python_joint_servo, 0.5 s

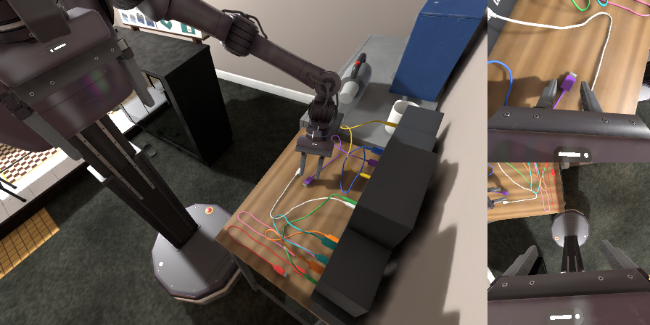R joints 155 16 -111 124 -50 50 -156, 308 -4 495, 0 0 -100, 0 -100 0, 110. L joints 18 48 -27 54 -67 4 -10, 441 365 32, 16 -54 -83, -96 -28 0, 40. Torso joints 874. Base. Camera 627 -61 676, -49 41 -77, 77 61 -16
right.servo_j([2.698, 0.287, -1.940, 2.165, -0.871, 0.870, -2.717])
right.gripper.move(0.110)
left.servo_j([0.308, 0.831, -0.468, 0.937, -1.174, 0.074, -0.167])
left.gripper.move(0.040)
torso.move(0.874)
base.move(0.000, 0.000, 0.000)

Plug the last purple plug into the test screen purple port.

left.servo_j([0.319, 0.808, -0.481, 0.915, -1.160, 0.067, -0.175])
